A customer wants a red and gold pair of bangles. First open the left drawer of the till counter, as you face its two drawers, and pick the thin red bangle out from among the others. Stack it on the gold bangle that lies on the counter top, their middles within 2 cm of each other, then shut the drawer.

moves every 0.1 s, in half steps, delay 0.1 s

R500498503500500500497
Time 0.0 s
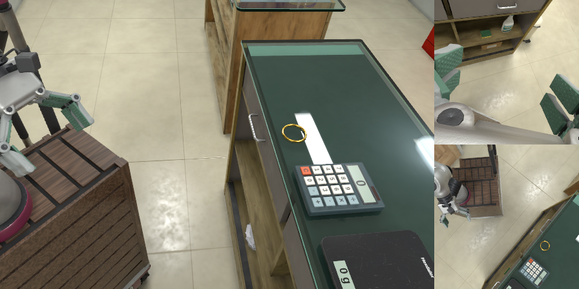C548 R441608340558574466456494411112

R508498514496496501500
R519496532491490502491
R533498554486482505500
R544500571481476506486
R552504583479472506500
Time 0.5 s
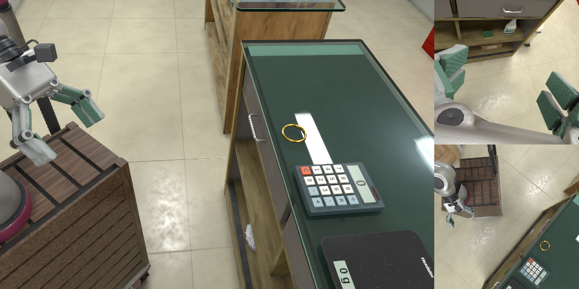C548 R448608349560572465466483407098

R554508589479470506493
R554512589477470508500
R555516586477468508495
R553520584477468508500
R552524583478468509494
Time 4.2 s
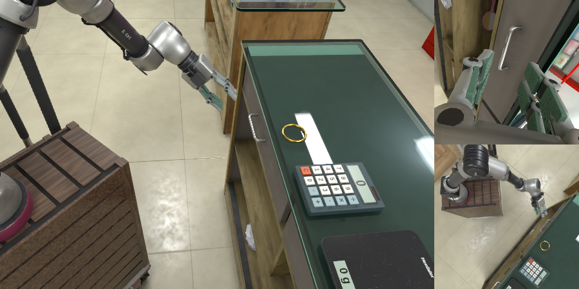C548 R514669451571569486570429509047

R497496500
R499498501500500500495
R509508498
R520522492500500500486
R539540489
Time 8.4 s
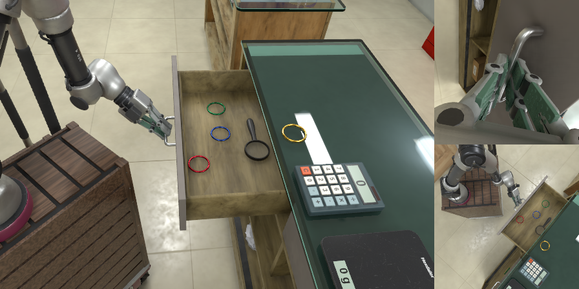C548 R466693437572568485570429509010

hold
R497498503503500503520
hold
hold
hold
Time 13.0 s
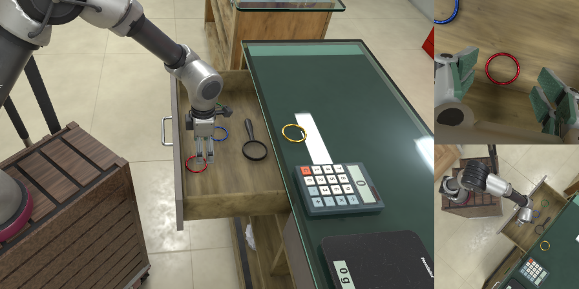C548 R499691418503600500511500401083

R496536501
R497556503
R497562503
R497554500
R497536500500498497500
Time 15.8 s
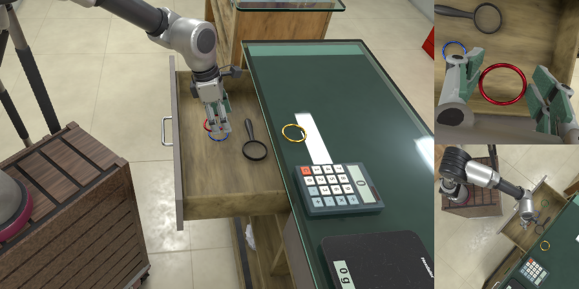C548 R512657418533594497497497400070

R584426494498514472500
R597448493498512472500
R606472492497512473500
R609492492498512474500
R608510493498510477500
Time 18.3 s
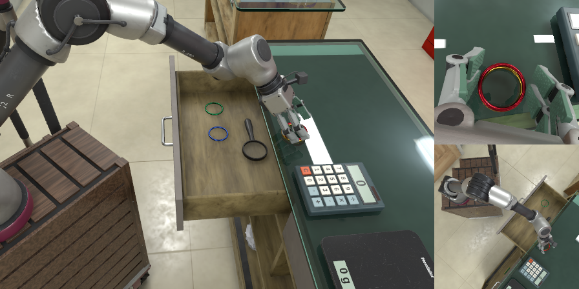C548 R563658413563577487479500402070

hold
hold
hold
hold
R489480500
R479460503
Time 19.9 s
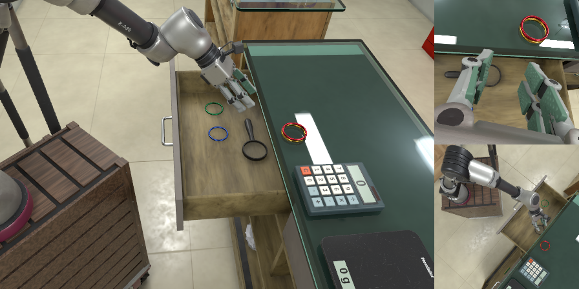C548 R523650431567573492488500401048

R395508551501490499500
R395508551501492499491
R396508552500492497500
R396508552500492497491
R395508551499492499500
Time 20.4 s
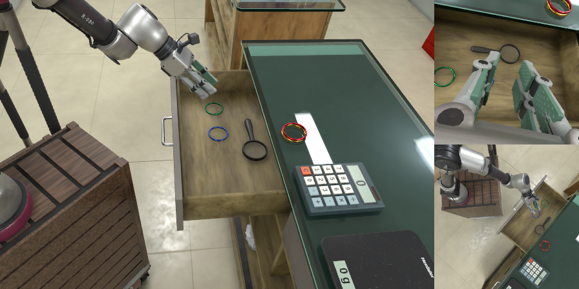C548 R494652445570571498496501400022

R395508551500492500491
R395508551501492499500
R396508552500492497494
R397514551500490497500
R403524548500490497494
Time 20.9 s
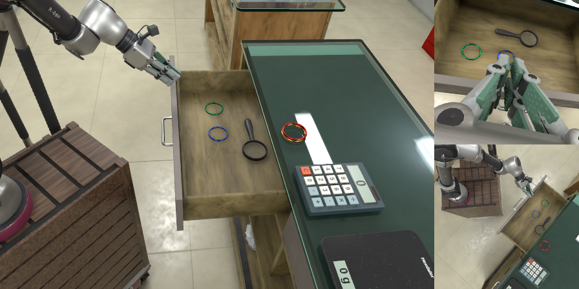C548 R468655458572569503504500400006

R422546542500492497500
R443572533499492499500
R469590520500494500500
R490596509500494500500
R507596505501494499500
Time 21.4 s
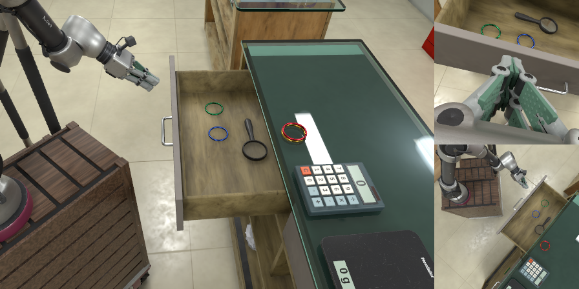C548 R456671464573568507509500400000

R514588503501494499500
R530560503
R546530506
R561510507
R569500507
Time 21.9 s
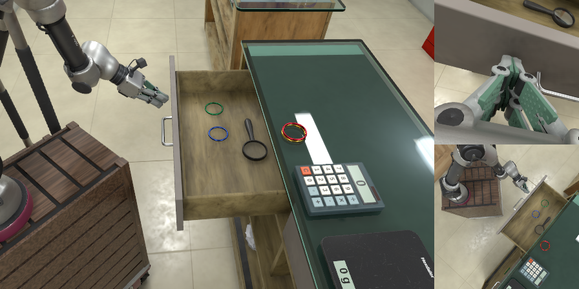C548 R465687466574567509512500401000

R587498509
R603498511
R610496513
R610496513
R610496513
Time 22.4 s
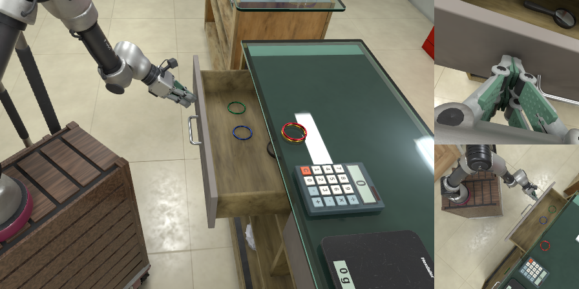C548 R491687469573567509512500401000

R610496513
R610494513
R609494511
R606494511
R597496511
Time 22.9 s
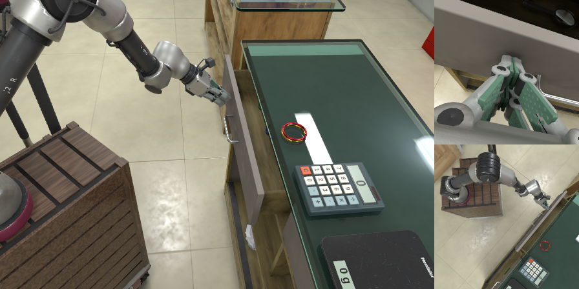C548 R520687473573568509512500401000

R579496509
R561494507
R544494506
R531494504
R515496502
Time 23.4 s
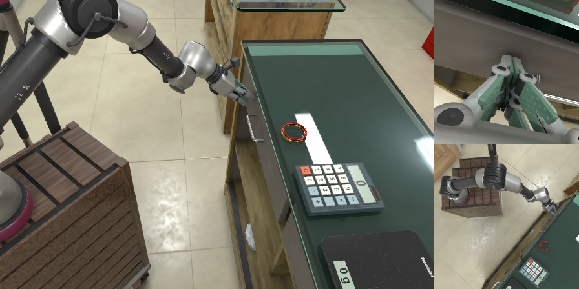C548 R535687474573567509512500401000

hold
hold
R489486500499500499506
R470476497499500499530
R444464495
R427458491500500500540
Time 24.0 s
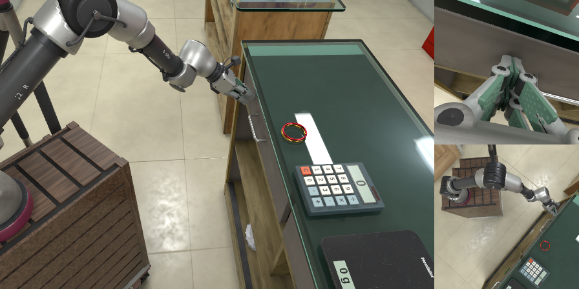C548 R532685474574567509512500401000

R420452490500500500540
R421454491500500500540
R438462492500502500526
R455474495
R475486496
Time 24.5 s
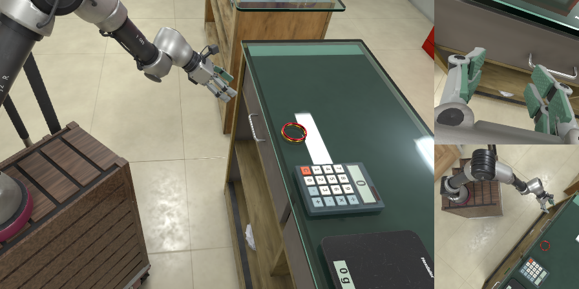C548 R515675472574566509512500401070

hold
hold
hold
hold
hold
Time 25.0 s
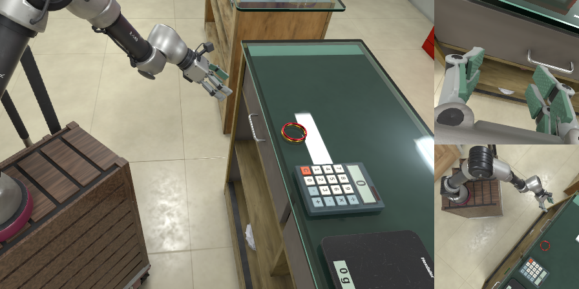C548 R513673472574567509512500401070

hold
hold
hold
hold
hold
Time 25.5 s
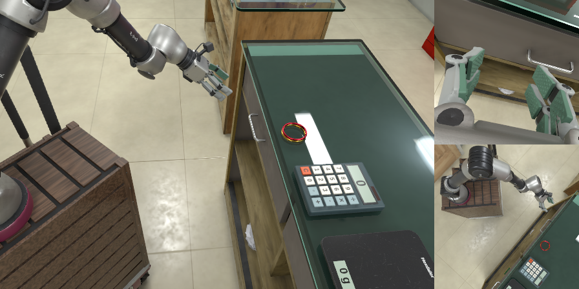C548 R513673472574567509512500401070

done
